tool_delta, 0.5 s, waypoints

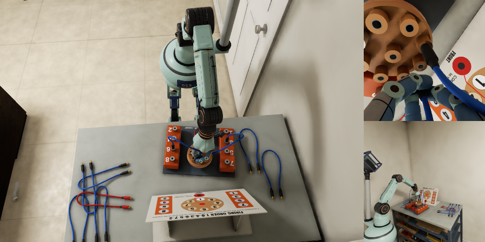R 76 1080 418, -11 94 -31, 1 -31 -95, 11, tips 0 4 143, -13 13 141, -9 -16 144. Base. Camera 1213, 0 87 49, 100 0 0

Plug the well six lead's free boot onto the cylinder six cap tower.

R499501497500500500489t500498502i511486504m512514501 B500499501
